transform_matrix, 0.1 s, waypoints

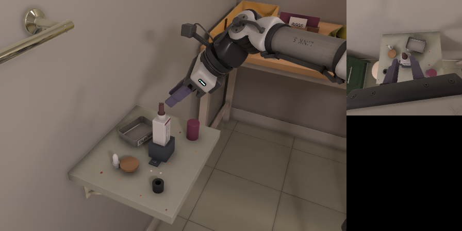R 684 -473 185, 44 -48 -76, -73 -69 1, 28. Camera 1015 13 571, -45 -66 -60, -83 55 2
matrix: 0.525 -0.727 0.443 0.684 -0.550 -0.687 -0.475 -0.473 0.650 0.006 -0.760 0.185; gripper: 0.028

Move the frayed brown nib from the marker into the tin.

matrix: 0.530 -0.724 0.441 0.697 -0.545 -0.690 -0.476 -0.486 0.649 0.012 -0.761 0.163
